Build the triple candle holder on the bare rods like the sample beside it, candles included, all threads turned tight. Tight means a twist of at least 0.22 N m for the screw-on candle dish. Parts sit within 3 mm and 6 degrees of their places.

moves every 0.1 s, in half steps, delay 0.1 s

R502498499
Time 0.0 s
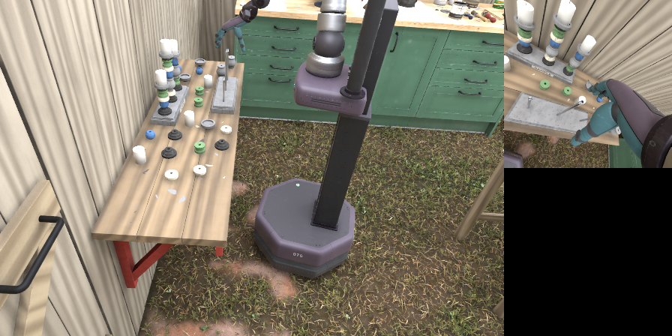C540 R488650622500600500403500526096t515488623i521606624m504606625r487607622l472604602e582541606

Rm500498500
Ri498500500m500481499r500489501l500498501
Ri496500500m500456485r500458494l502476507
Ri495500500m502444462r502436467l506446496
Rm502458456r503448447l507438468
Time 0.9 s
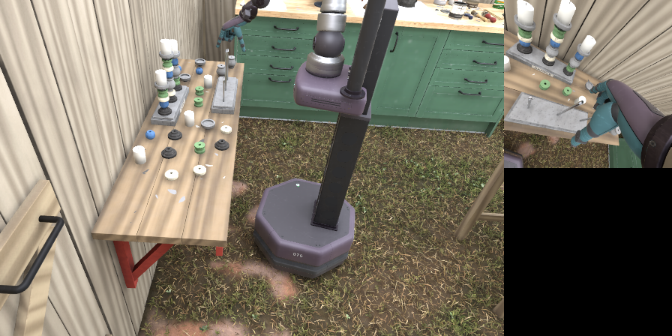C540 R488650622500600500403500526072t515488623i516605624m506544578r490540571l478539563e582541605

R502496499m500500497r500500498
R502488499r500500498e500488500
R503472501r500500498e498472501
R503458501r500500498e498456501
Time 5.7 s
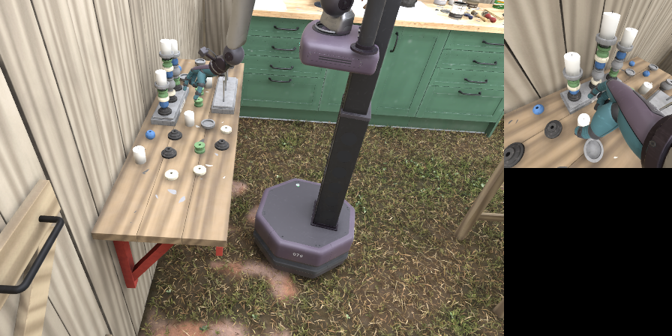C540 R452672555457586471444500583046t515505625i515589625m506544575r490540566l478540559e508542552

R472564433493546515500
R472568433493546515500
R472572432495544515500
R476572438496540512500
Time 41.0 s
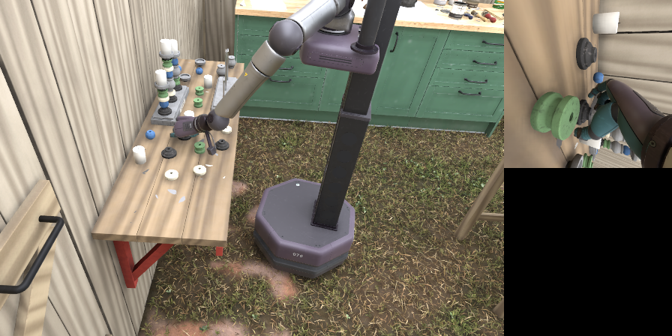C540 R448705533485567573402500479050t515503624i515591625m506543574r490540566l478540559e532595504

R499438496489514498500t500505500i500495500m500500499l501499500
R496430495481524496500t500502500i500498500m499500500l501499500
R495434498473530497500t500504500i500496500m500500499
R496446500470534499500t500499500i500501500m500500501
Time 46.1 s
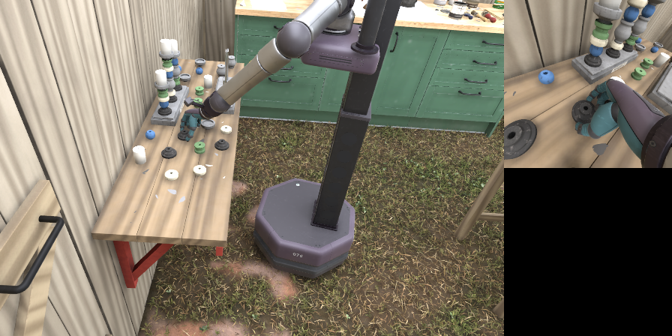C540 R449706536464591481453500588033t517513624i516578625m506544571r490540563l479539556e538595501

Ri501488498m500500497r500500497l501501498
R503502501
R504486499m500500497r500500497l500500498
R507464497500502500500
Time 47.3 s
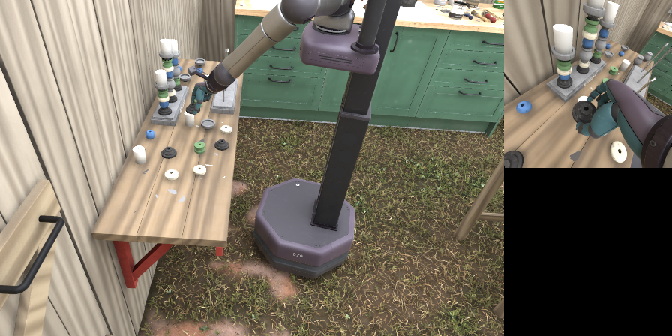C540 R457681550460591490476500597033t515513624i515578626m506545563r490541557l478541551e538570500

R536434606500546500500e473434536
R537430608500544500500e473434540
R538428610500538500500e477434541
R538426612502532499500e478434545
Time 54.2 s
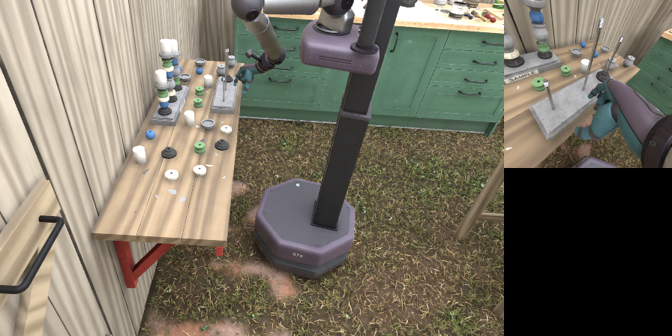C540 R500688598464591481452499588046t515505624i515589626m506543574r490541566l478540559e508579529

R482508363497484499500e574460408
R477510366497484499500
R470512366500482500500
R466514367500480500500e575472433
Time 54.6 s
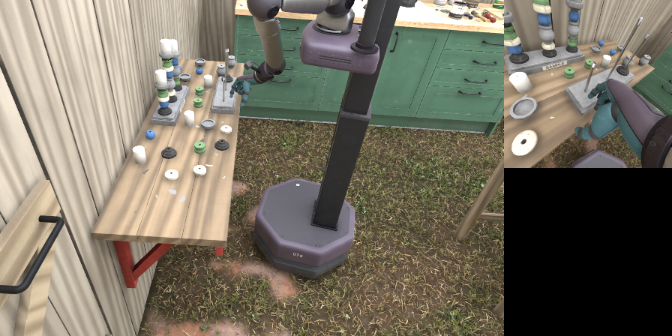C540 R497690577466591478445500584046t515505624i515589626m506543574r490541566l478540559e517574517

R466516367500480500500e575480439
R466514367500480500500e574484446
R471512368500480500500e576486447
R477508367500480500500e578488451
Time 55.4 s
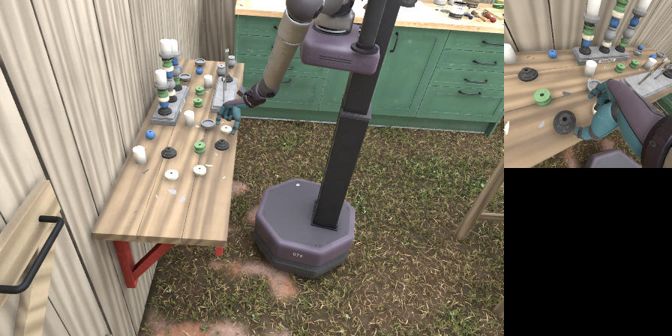C540 R488694532472591471428500569046t515505624i515589626m506543574r490541566l478540559e543568499

R502514478
hold
hold
hold
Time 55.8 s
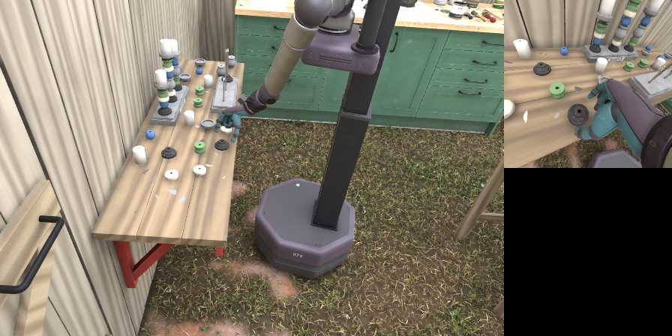C540 R488696525473591470425500567046t515505624i515589626m506543574r490541566l478540559e547570496

hold
R498510501
R493522498t500501500i500501500
R490538495t501506500i501496500m500500499r500500499l501500500
R491546493t500505500i500497500m500501500r500499500
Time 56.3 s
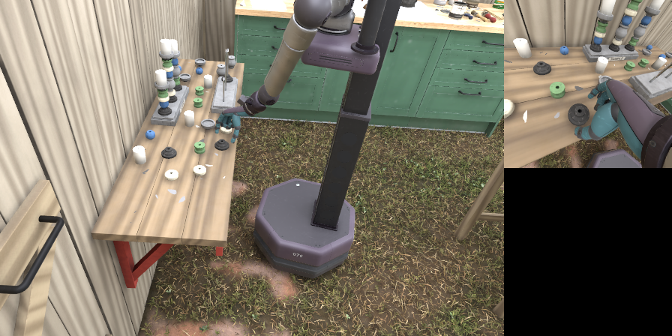C540 R488699525473591470425500567046t515505624i515589626m506543574r490541566l478540559e546574496

R493544494t500505500i500496500
R496536495t500505500i500496500
hold
R500510500t500504500i500496500m500499500
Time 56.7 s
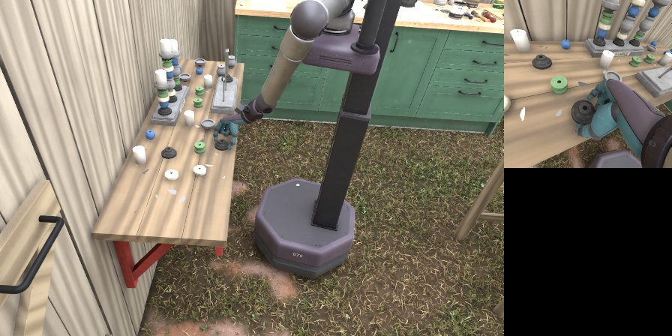C540 R486706523473591470425500567038t515511624i515584626m506544574r490540566l479540559e545579496

Ri500496500
hold
Rt499504500
Rt499505500
Ri500495500
hold
Rt499500500i500500499
Rt499505500i500496500m500500499r500500499
Rt500510499i501491499m500500497r500500497l500500498
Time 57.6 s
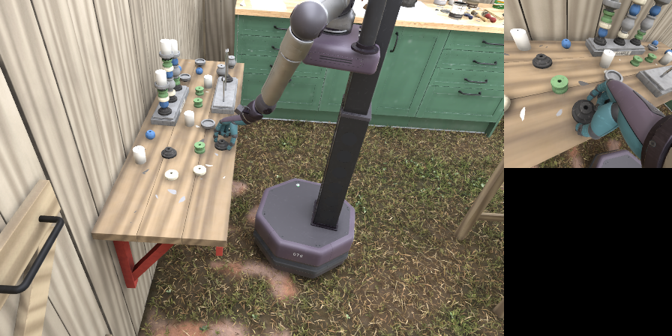C540 R486706523473591470425500567037t516511624i515582625m506543574r490540566l479540559e545579496

Rt500513499i501488499
Rt500513499m500500497r500500497l501500497
Rt500513499i500490499m500500497r500500497
Rm500500497r500500497l501500498
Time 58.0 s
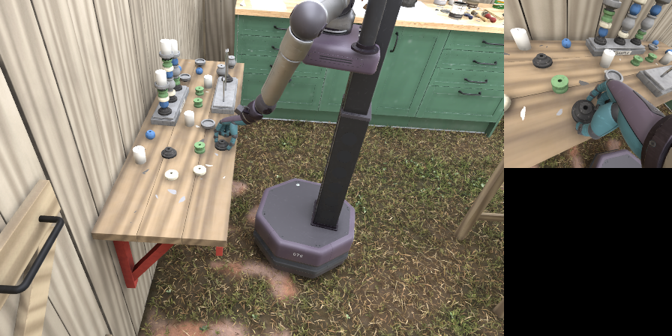C540 R486706523473591469425500566033t516513624i516579625m506543570r490540563l479540556e545579496

R501504502t500514499i500489499m500500497r500500497l500500498
R501490508
R502474516m500500497r500500497l500500498e501482502
R502452544e486460509
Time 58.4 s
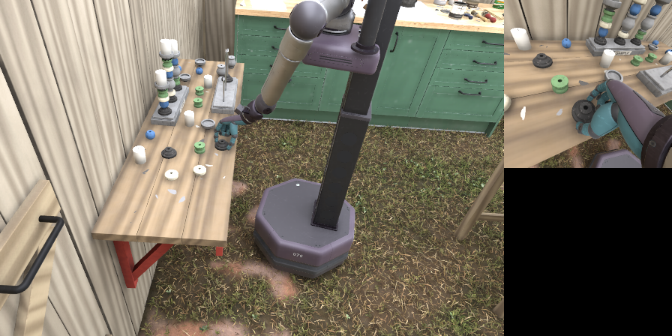C540 R486705523473591470425500566032t516514624i515580625m506543567r491540560l479540554e545579496

R505436569m500500497r500501498l500501498e464446524
R508428595e444438538
R508426606
R509424612m500501498r499501499l500501499
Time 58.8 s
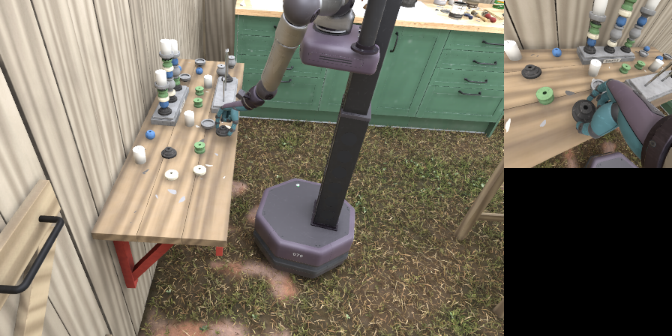C540 R487695535473591470425500567032t516514624i515580625m506543564r491540558l479541552e540571500

R509422612
R509424612e438444567
R509424614m500501500r500501499e442450571
R509426614e445452575
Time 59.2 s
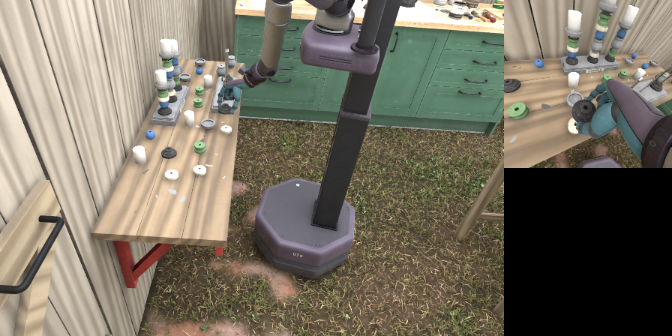C540 R488682555473591470425500567033t516514624i515580625m506544563r490541557l478542551e527560511

R510426616e446450583
R510426616e450448588
R510428616r500502499e455450594
R510442616e453464597
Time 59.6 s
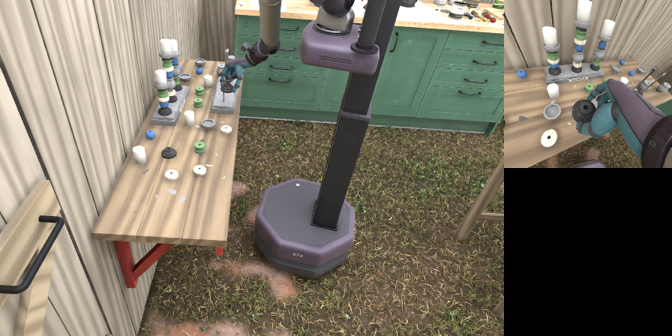C540 R489669574473591470425500567033t516514624i515580625m506545563r490542556l478542551e518551525

R509458612e453482597
R508482604e451506589
R505498592e454522575
R504510567e464528557
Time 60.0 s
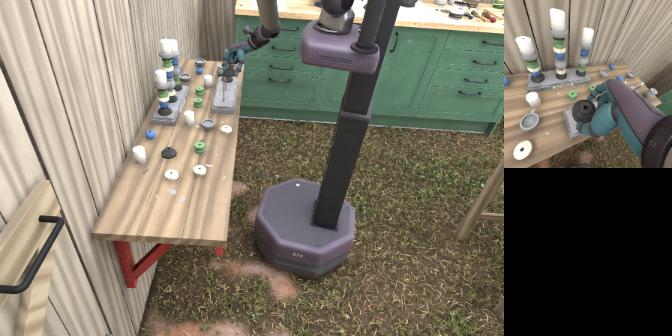C540 R490662593473591470425500567033t516514624i515580625m506545563r490543556l478542551e510547541

R501512542
R501508519
hold
R501500502
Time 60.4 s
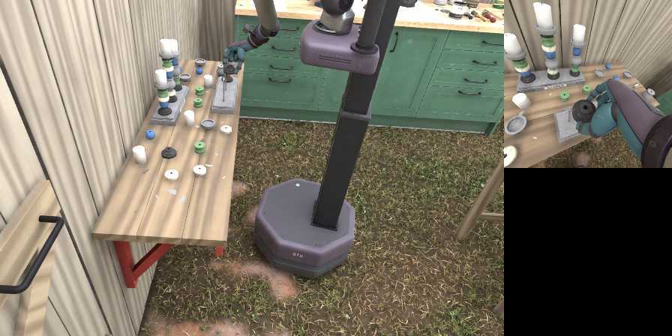C540 R490664600473591470425500567033t516514624i515580625m506545563r490543556l478542551e505551549

hold
hold
R489500489
R478500476
R470504466
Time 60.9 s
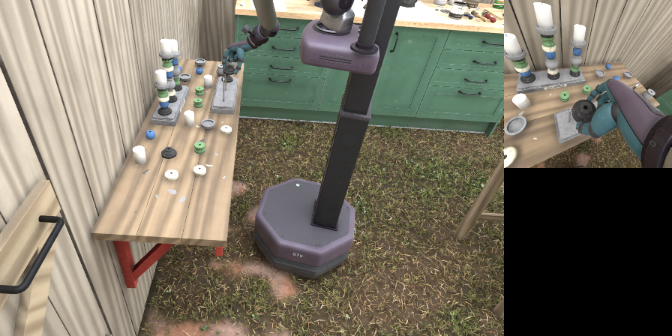C540 R489664599473591470425500567033t516514624i515580625m506545563r490543556l478542551e505551549

R471506468
R479512478
R488514490e500514483
R497518497
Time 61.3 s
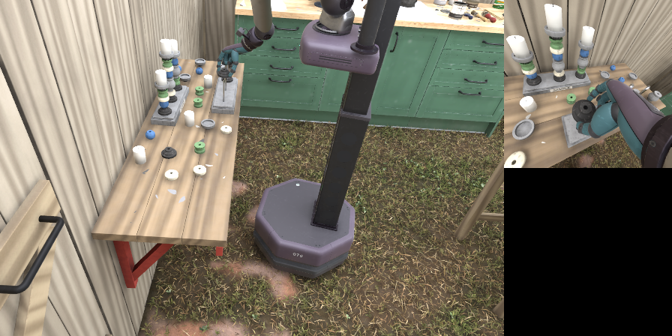C540 R484666594473591470425500567033t516514624i515580625m506545563r490543556l478542551e507550544

R502522499
R503528501t499512498i502488499
R503538503
R501550502
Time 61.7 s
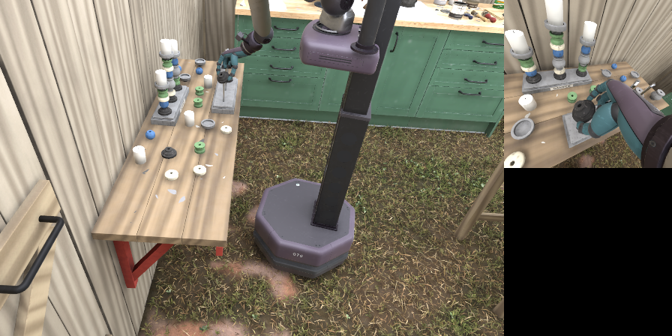C540 R483670594473591470425500567033t515515624i515579625m506545563r490543556l478542551e506554543

R500564500t501513499i501488499e480570497
R504578499t501508500i500490499e479584495
R504586500t501507500i500493499e480594499
R503568501t501507499i500494499
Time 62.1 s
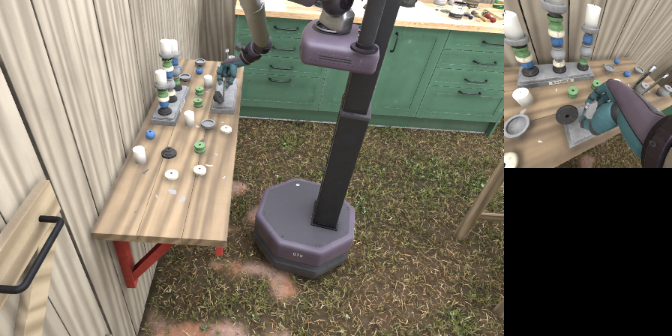C540 R483683594473591470425500567010t515530623i516565624m506545563r490543556l478542551e501569543

R503536503t500499501i499500501m500498511r500497510l501498508
Rt500498502
Rt499499502i499501502l500498507
Rt500502501i500498501
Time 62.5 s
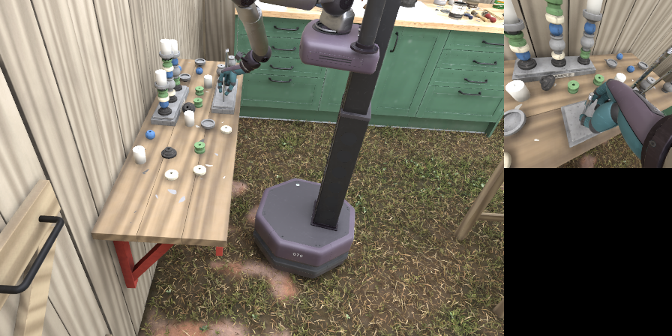C540 R483688594473591470425500567009t515530624i515565625m506543573r490540565l479539559e500573544

Rt500505500i500496500m500501501
Rt500506500i501494500
Ri500494500
Rt499505500i500495500
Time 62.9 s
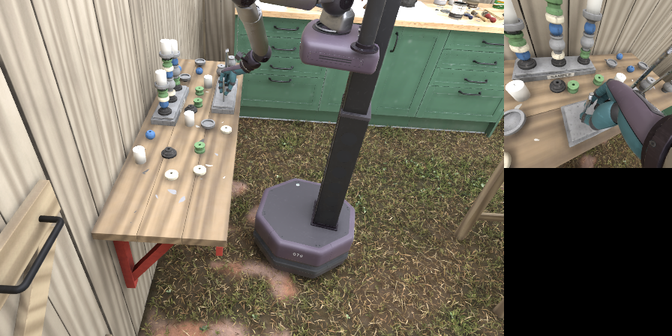C540 R483688594473591470425500567001t515535625i516560626m506544574r490540566l478539560e501573544

Rt500500499i501494500
Ri501494500
R501500502t500488499i499511499
Rt500487499i498514498
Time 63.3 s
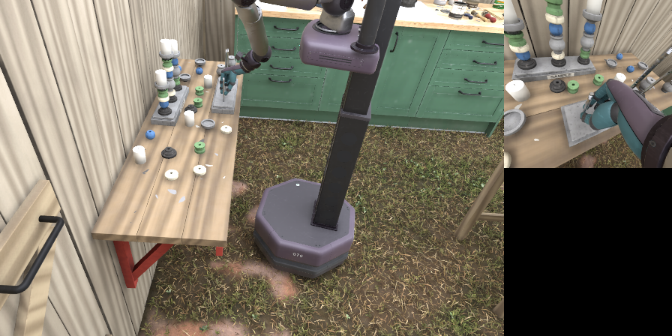C540 R483688594473591470425500567000t515535624i516556627m506544574r490540566l478539560e501573544

R506488504t500490500i499515498
R515468511t500498501i499506500
R518442514500502500500t500492501i500509501
R514420510t500487500i500513500e515424501
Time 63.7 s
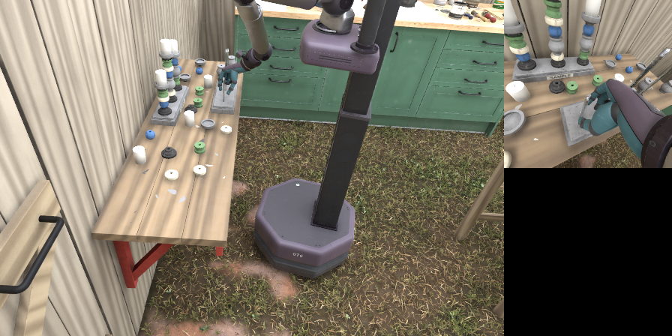C540 R485684595473592470426500567019t515523625i515571625m506544574r490540566l478539560e501570545

R503414497i500511500e525412493
R488424485e532414482
R469446475498496501500i500502500e530432482
R451470474498492501500
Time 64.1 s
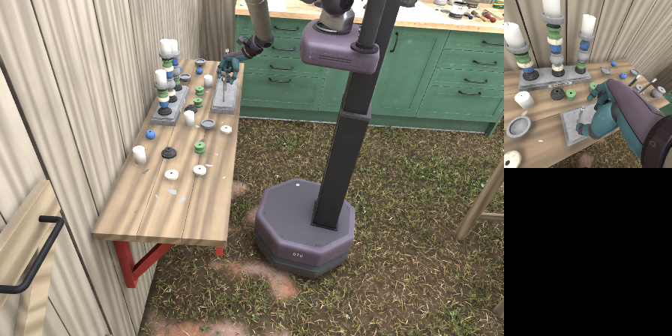C540 R483671594473591470426500567037t515511624i515582625m506544574r490540566l478539560e505555543

R433496476498488501500
R418520486500486500500
R412546499500482500500e476540522
R418568514500478500500e463570533
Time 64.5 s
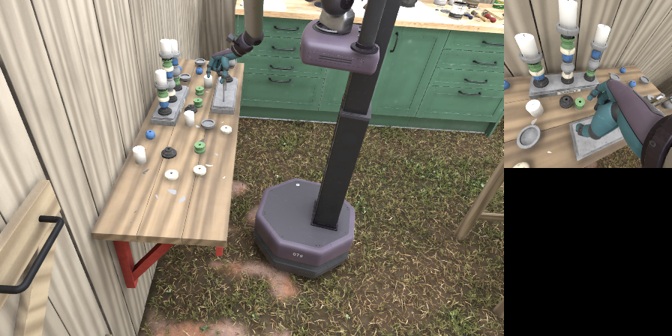C540 R470673590475591467421500561037t515511624i515582625m506544574r490540566l478539560e505555544

R427586528500476500500
R435594538500476500500
R448588537501478502500
R464574529501484502500e478580543
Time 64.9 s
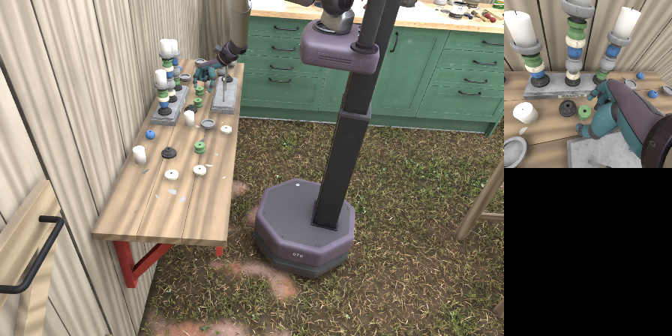C540 R459686594480591465413501550037t515511624i515582625m506544574r490540566l478539560e499566551

R480550516
hold
hold
R503500503500500500500
